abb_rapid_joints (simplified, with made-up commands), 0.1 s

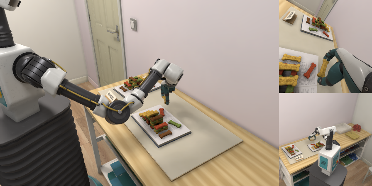R joints 35 45 83 69 -90 -42, 524 -444 115, 0 0 -100, 74 67 0, 65, tips 14 6 124, 24 85 125, 6 87 125, -10 42 56, -22 42 51. Torso joints 320. Base. Camera -329 -944 734, 67 54 -51, 60 -80 -5
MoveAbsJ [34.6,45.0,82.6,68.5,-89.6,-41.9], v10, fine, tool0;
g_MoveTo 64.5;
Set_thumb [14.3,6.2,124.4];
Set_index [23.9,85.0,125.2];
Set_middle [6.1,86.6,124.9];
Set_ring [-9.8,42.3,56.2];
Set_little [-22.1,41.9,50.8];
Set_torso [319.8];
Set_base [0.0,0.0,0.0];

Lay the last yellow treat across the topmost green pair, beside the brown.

MoveAbsJ [34.5,45.0,82.7,68.5,-89.6,-41.8], v500, fine, tool0;
g_MoveTo 49.9;
Set_thumb [15.4,19.4,124.2];
Set_index [22.9,75.9,125.3];
Set_middle [6.2,84.0,124.8];
Set_ring [-9.8,42.5,56.0];
Set_little [-21.8,42.0,50.7];
Set_base [7.2,3.4,6.5];
